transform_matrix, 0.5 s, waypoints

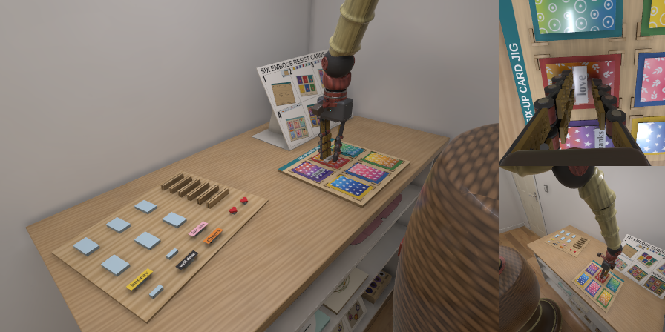R 539 -356 33, -1 0 -100, -100 5 1, 25. Base. Camera 118 435 489, 61 -62 -49, -73 -68 -5
matrix: -0.053 -0.999 -0.005 0.539 -0.999 0.053 0.000 -0.356 0.000 0.005 -1.000 0.033; gripper: 0.025
base: 0.000 0.000 0.000

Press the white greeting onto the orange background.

matrix: -0.053 -0.999 -0.006 0.533 -0.999 0.053 0.000 -0.356 0.000 0.006 -1.000 0.042; gripper: 0.026
